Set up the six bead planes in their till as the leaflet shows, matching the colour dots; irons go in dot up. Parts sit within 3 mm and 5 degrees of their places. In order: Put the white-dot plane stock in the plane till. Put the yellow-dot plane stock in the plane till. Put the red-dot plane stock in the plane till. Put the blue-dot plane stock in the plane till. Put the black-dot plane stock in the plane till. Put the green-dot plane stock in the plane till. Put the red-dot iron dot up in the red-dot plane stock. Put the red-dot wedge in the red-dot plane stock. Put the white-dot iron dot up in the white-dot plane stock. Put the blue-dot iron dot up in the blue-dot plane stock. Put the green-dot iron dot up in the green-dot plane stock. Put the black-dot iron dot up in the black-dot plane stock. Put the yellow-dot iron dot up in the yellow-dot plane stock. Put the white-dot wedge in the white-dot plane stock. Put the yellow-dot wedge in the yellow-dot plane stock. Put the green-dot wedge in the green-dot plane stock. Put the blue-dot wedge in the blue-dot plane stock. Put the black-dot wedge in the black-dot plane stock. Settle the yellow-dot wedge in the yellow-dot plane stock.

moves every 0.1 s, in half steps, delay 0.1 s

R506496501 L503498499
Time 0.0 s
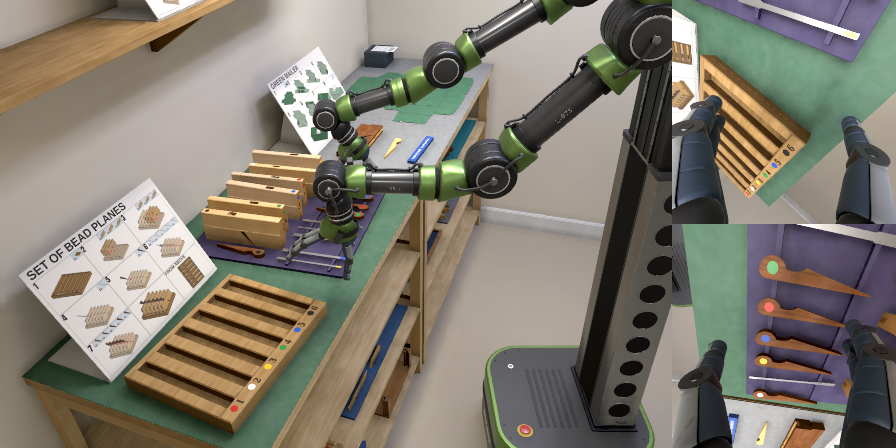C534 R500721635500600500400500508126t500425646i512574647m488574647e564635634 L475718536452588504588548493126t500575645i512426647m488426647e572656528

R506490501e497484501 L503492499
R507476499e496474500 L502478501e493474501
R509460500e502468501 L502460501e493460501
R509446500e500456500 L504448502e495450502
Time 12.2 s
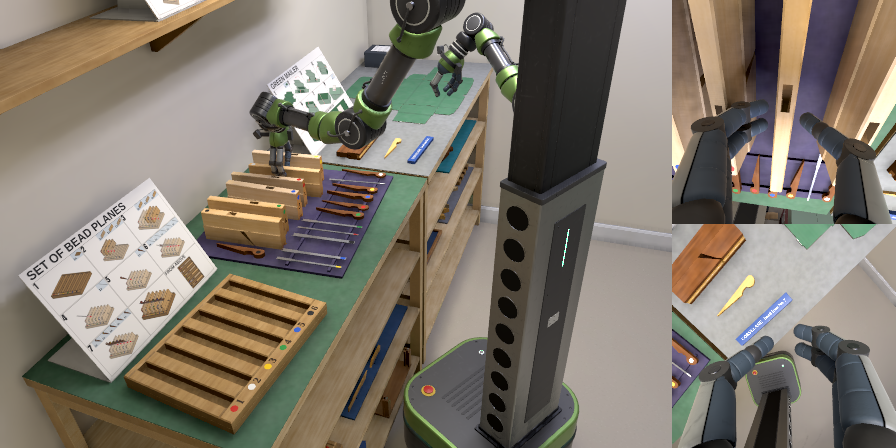C534 R578688721485594530589500545022t500480646i512519647m488519647e629669637 L444719664498600496532505595034t500526646i512475647m488475647e506655594

hold
Lt500495500i500505500m500505500
Lt500495500i500505500m500505500
Lt500495500i500505500m500505500
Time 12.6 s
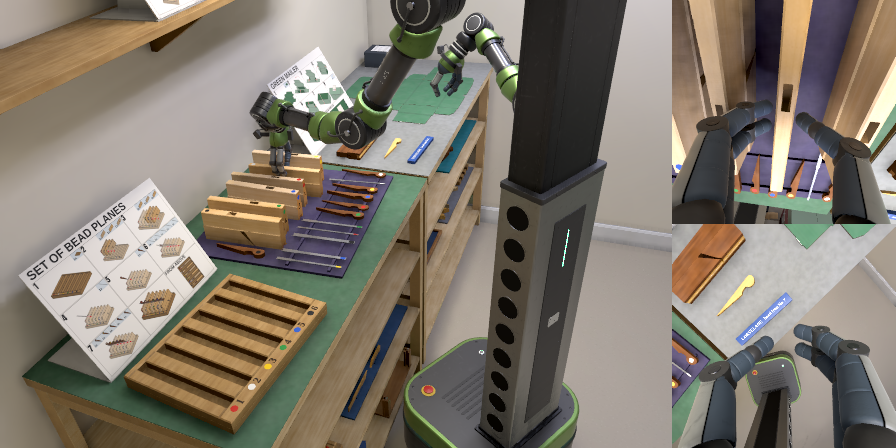C534 R578688721485594530589500545022t500480646i512519647m488519647e629669637 L444719664498600496532505595023t500521646i512480647m488480647e506655594

Lt500495500i500505500m500505500
Lt500495500i500505500m500505500
Lt500499500i500505500m500505500
Lt500496498i500504498m500504498
Lt500487494i500509496m500510496
Lt500479490i500515493m500515493
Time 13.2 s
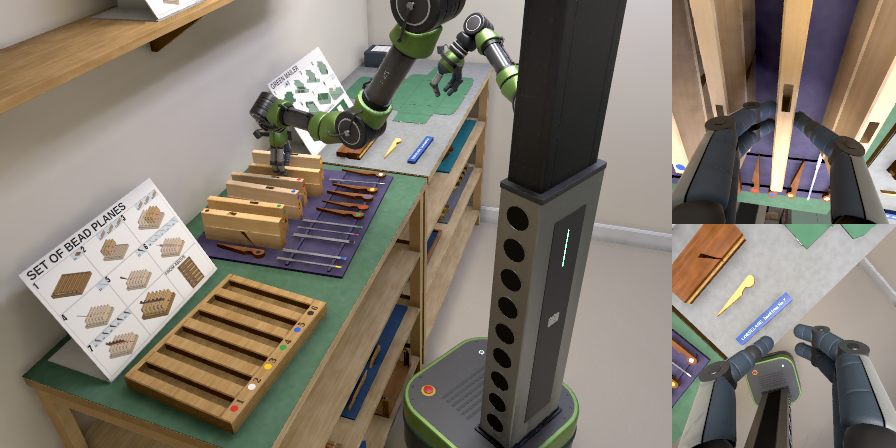C534 R578688721485594530589500545022t500480646i512519647m488519647e629669637 L444719663498600496532505595015t500518646i512485647m488485647e506655594

Lt500478489i500516493m500516493
L503480499t500479490
L501448498m500516493
L501410498i500516493
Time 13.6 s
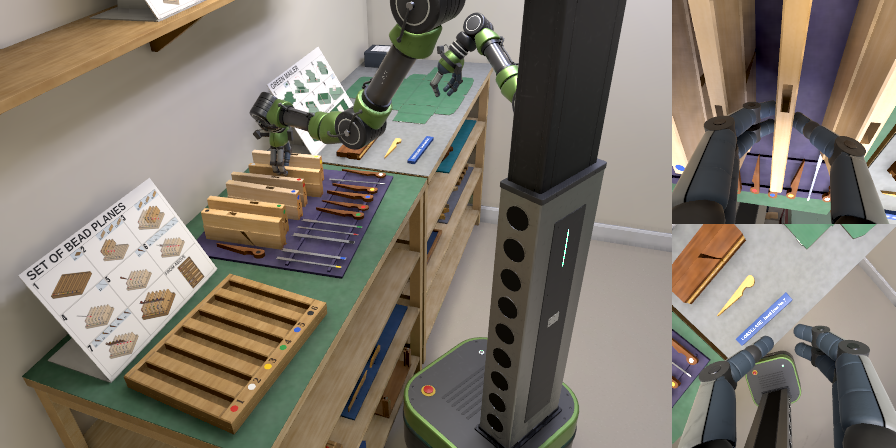C534 R578688722485594530589500545022t500480646i512519647m488519647e629669637 L444718663498600495532505595012t500515644i512486646m488485646e506656594

L501382498
L506374487495502502500
L508382466484504506500
L515408437472506514500
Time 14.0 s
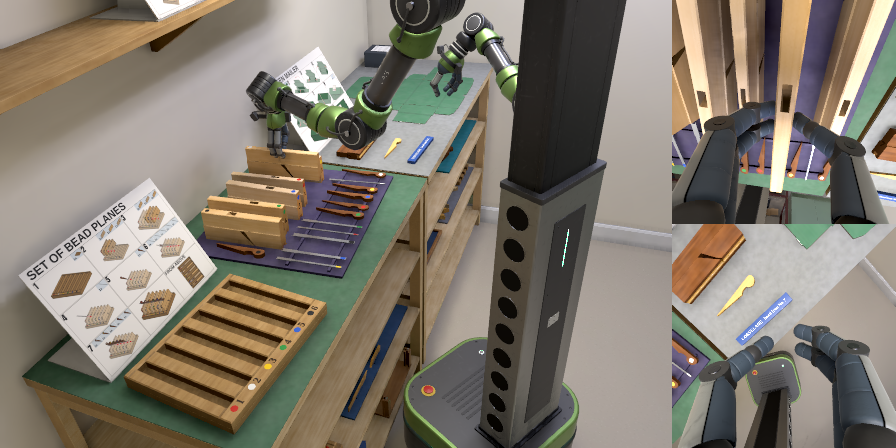C534 R578688721485594530589500545022t500480646i512519647m488519647e629669637 L444699662497600494533506594012t500515644i512486646m488486646e506655594

L520442406461508524500
L525472384459514532500
L526486372463522539500
L526492367470534539500
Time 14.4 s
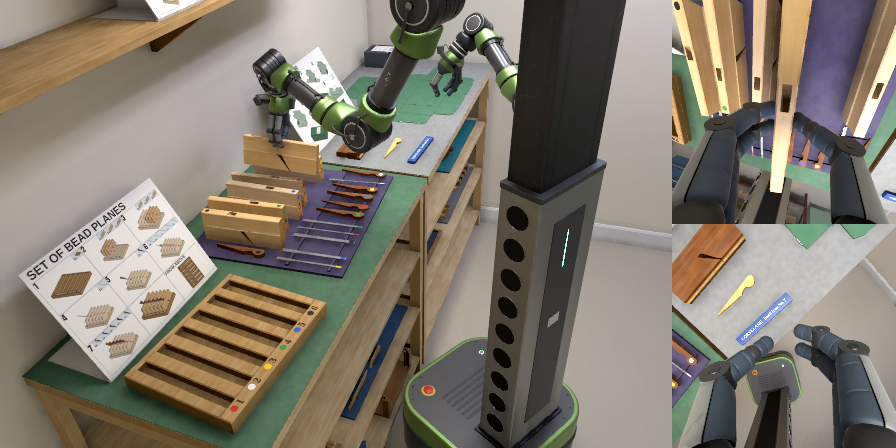C534 R578688722485594530589500545022t500480646i512519647m488519647e629669637 L447689646481595475536531588012t500515644i512486646m488486646e514661589

L524496366475544537500
L520502365478554534500
L517506363483560530500
L512508363484568526500
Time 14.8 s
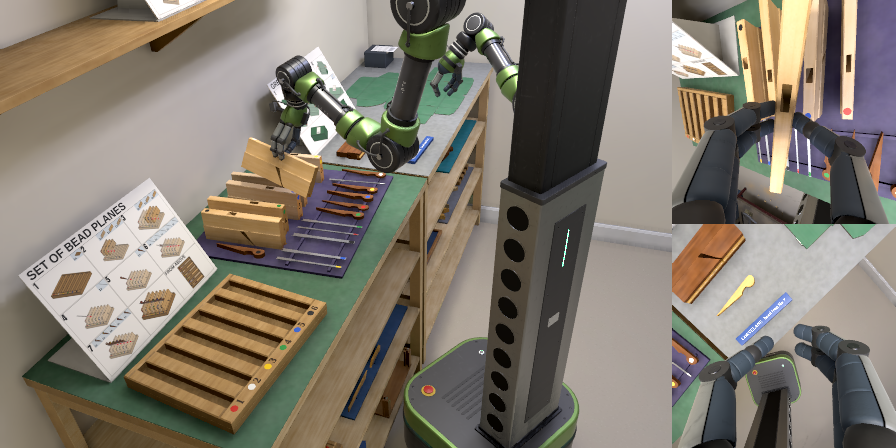C534 R578688721485594530589500545022t500480646i512519647m488519647e629669637 L450689622453584472548551571012t500515644i512486646m488486646e531668573

L508508364483572523500
L501508363482576521500
L496508365481578518500
L492510365479578517500
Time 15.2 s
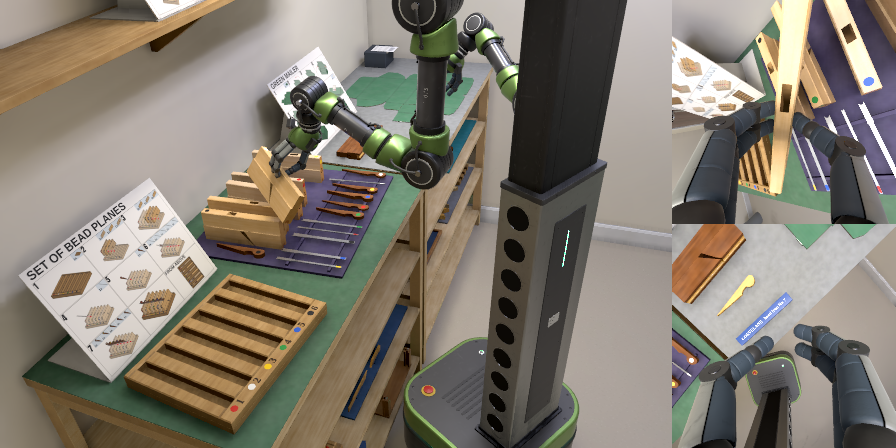C534 R578688721485594530589500545022t500480646i512519647m488519647e629669637 L450691598433574491566564539012t500515644i512486646m488486646e550669560

L485510366478578514500
L480512367478578514500
L473512368479576513500
L468512368480574511500
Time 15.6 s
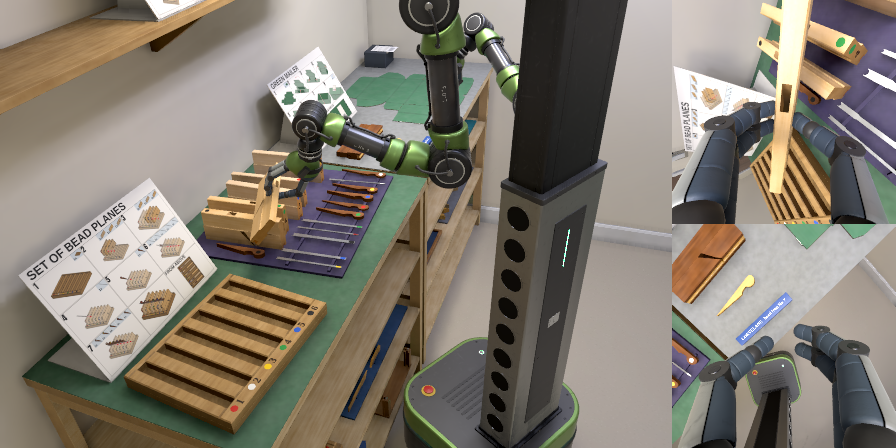C534 R578688721485594530589500545022t500480646i512519647m488519647e629669637 L446693575429568517569573498012t500515644i512486646m488486646e556668563

L462512368481572509500
L458512368481570505500
L453510368482566501500
L450508371482564496500
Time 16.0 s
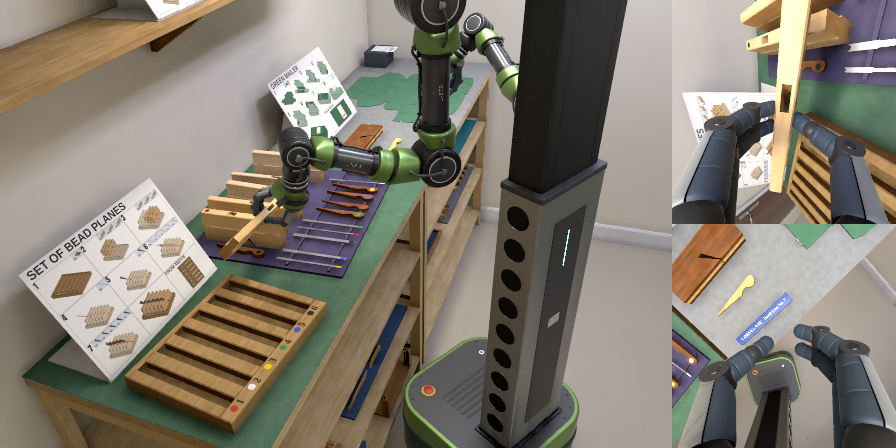C534 R578688722485594530589500545022t500480646i512519647m488519647e629669637 L440695553439568540556573461012t500515644i512486646m488485646e540669562

L450506371484560493500t500481492i500517493m500517493
L449504373483558490500
L451500373480556485500
L453498374477556483500
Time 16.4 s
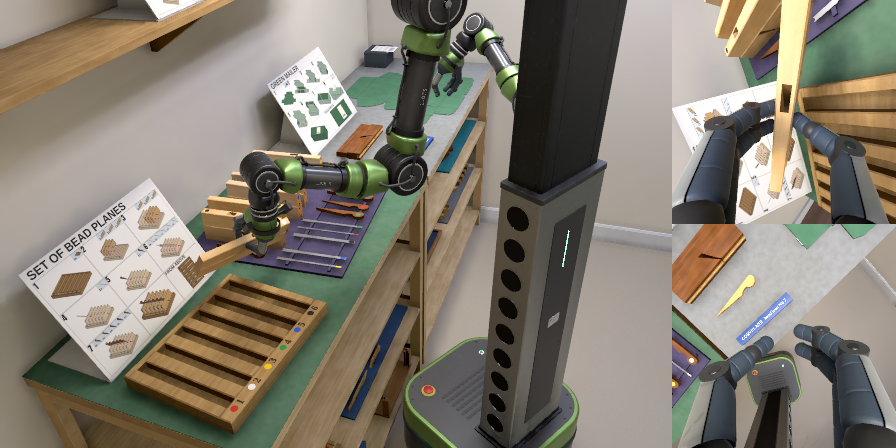C534 R578688721485594530589500545022t500480646i512519647m488519647e629669637 L431697531460575553540566436012t500515644i512486646m488485646e518664549

L454494375474554480500
L456492378469554480500
L455490380464554482500
L456488382458560486500
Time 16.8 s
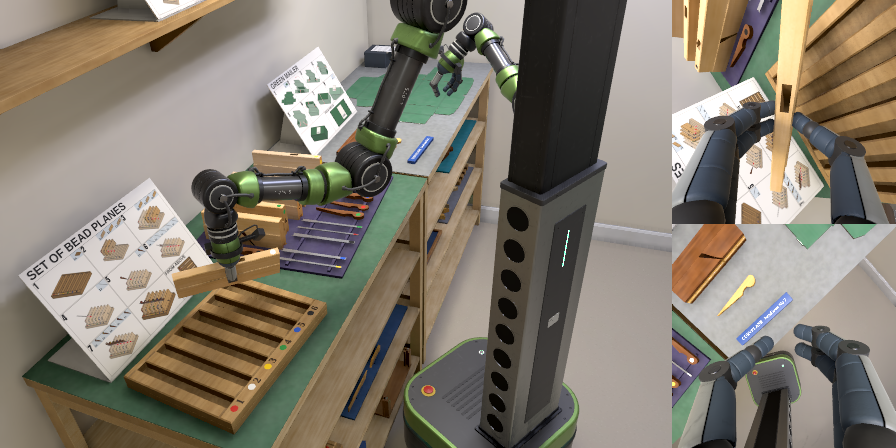C534 R577688721485594531589500545022t500480646i512519647m488519647e629669637 L423698508488586549521551417012t500515644i512486646m488485646e498653537

L457486385455564489500
L461486391452568494500
L465488401452572499500
L471500417459568504500
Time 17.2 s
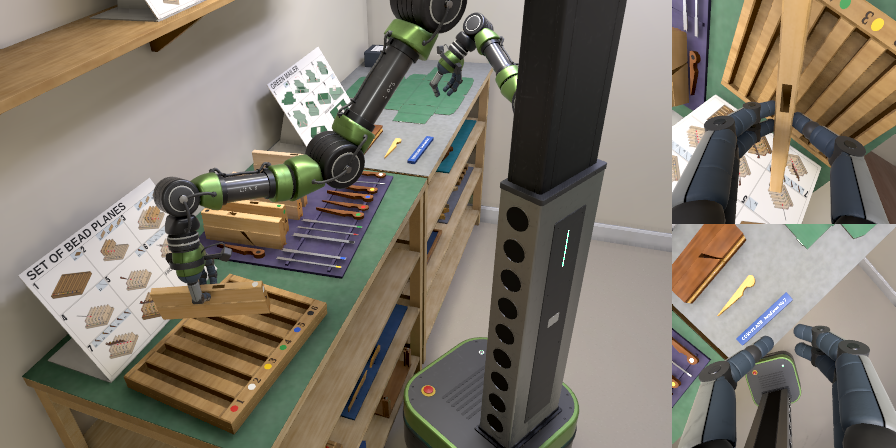C534 R577688721485594531589500545022t500480646i512519647m488519647e629669637 L416697487509596526488526404012t500515644i512486646m488485646e488644532

L476518435467558505500
L483538453478542506500
L490556469488526503500
L496554485
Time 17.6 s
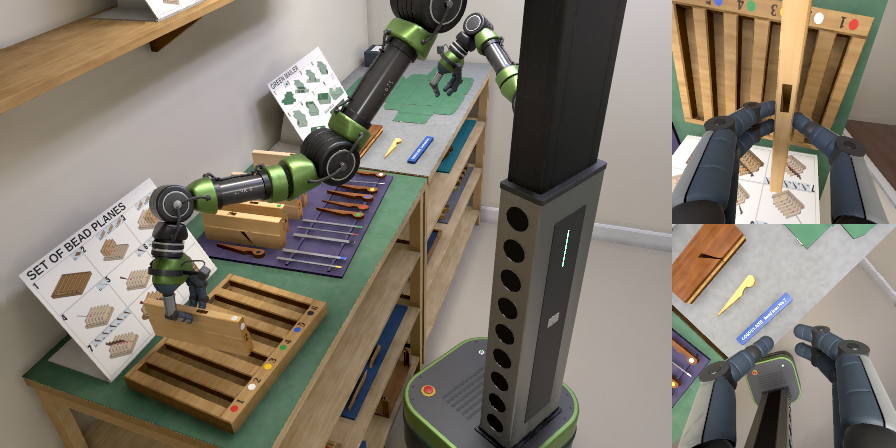C534 R578688721485594531589500545022t500480646i512519647m488519647e629669637 L411701475513599504456509411012t500515644i512486646m488485646e488644531

L498534495498504504500
hold
hold
hold
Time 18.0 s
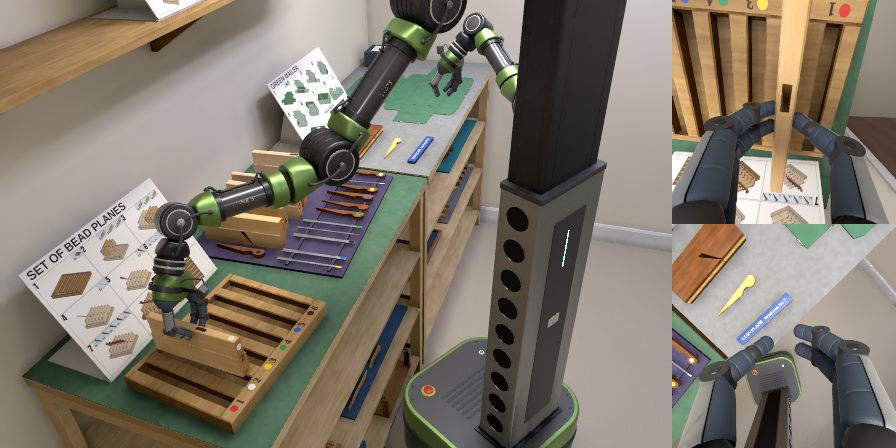C534 R577688721485594531589500545022t500480646i512519647m488519647e629669637 L411707474512599502453508412012t500515644i512486646m488485646e487644531

hold
hold
hold
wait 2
L504494500
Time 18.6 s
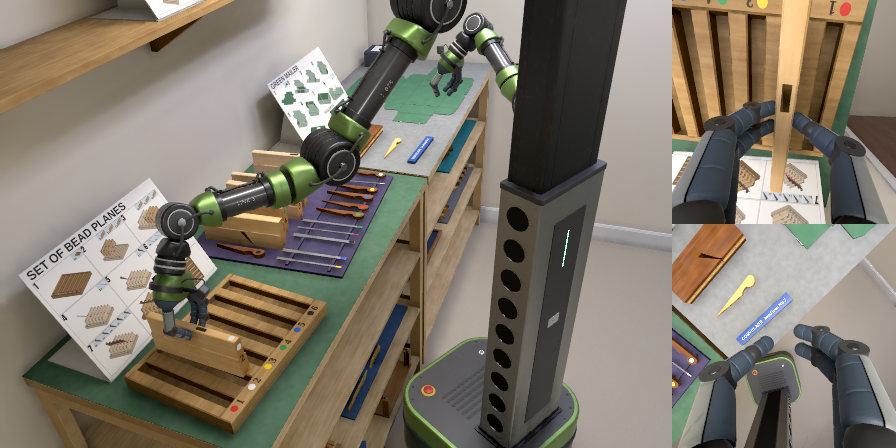C534 R577688721485594531589500545022t500480646i512519647m488519647e629669637 L410707474511599502453507412012t500515644i512486646m488485646e488644531

hold
Li500517492m500518492
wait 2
L504500502501500498500
L503504503
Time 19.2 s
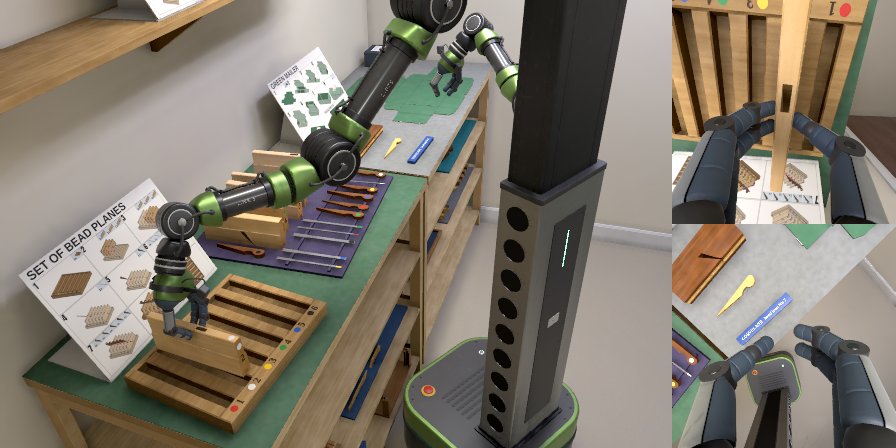C534 R578688721485594531589500545022t500480646i512519647m488519647e629669637 L411707474511599502453507412012t500515644i512486646m488486646e488644531

L503508503
L502508501
L501510503
L498512504
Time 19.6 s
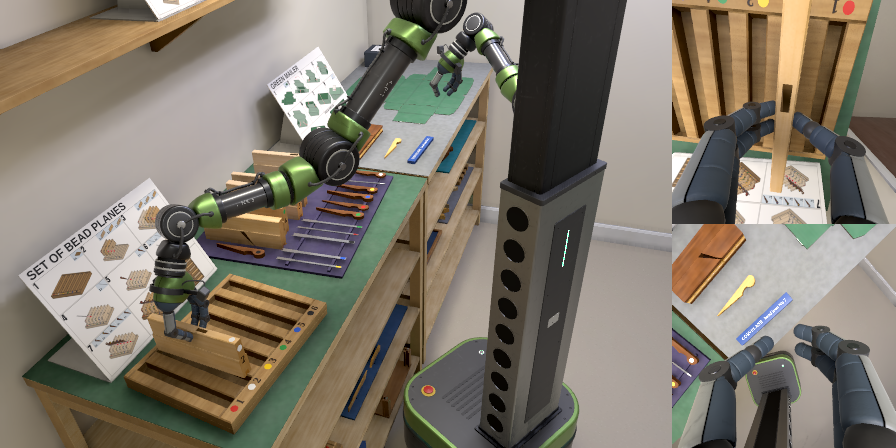C534 R578688721485594531589500545022t500480646i512519647m488519647e629669637 L411709475512599503453508412012t500515644i512486646m488486646e487643531

L497516503
L497518503
L496516505
L493508506
